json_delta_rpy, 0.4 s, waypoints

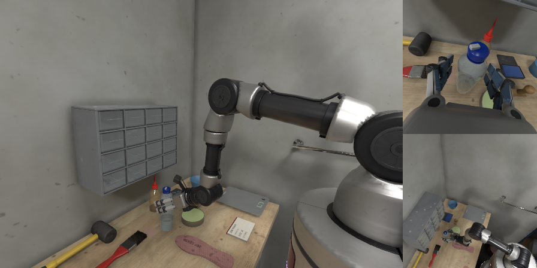R 656 -81 126, 86 -11 -50, -13 -99 0, 83. Camera 149 462 575, 52 -83 -19, -84 -54 3

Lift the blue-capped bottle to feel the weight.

{"arm": {"position": {"x": 2.5, "y": -1.3, "z": -26.0}, "rotation": {"roll": 0.0, "pitch": 0.1, "yaw": 0.0}}}
